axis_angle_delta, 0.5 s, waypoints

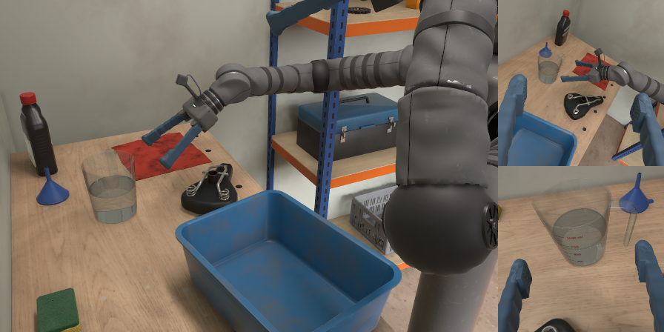R 733 -81 146, 70 46 -55, 56 -83 0, 124. L 404 161 521, 72 -53 -45, -54 -83 12, 124. Camera 419 888 642, 8 -88 -48, -100 -9 0

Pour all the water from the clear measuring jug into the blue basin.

right position: 2.6 2.0 -3.3
